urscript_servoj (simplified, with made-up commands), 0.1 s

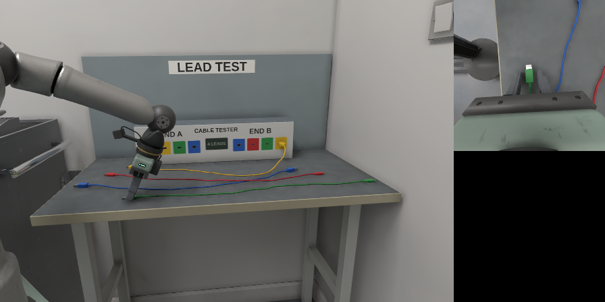R joints -66 59 -71 109 -110 -89 13, 442 213 16, -30 30 -91, 72 70 0, 32. Torso joints 426. Camera 13 -432 334, 78 57 -27, 59 -81 -2
servoj([-1.1522, 1.0384, -1.2378, 1.8984, -1.9158, -1.5542, 0.2264])
rq_move(182)
set_torso([0.426])

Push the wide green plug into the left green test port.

servoj([-1.1504, 1.0395, -1.2358, 1.8922, -1.9186, -1.5556, 0.2231])
rq_move(255)
